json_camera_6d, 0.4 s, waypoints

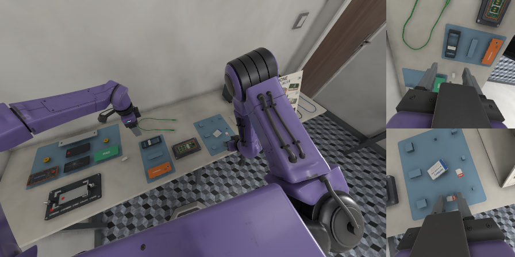R 204 83 742, -17 3 99, 96 -24 17, 32. L -274 -2 626, 0 58 81, 41 74 -53, 62. Base. Head -17 54. Camera 1531, 0 -58 -81
{"right": {"position": [0.204, 0.083, 0.742], "rotation": [-0.240, -0.971, -0.007, 0.957, -0.237, 0.169], "gripper": 0.032}, "left": {"position": [-0.274, -0.002, 0.626], "rotation": [0.911, -0.338, 0.235, 0.411, 0.741, -0.531], "gripper": 0.062}, "base": [0.000, 0.000, 0.000], "head": [-0.299, 0.950]}

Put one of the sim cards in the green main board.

{"right": {"position": [0.202, 0.082, 0.755], "rotation": [-0.236, -0.972, -0.002, 0.958, -0.233, 0.169], "gripper": 0.032}, "left": {"position": [-0.274, -0.002, 0.627], "rotation": [0.911, -0.337, 0.235, 0.411, 0.741, -0.531], "gripper": 0.062}, "base": [0.000, 0.000, 0.000], "head": [-0.300, 0.950]}
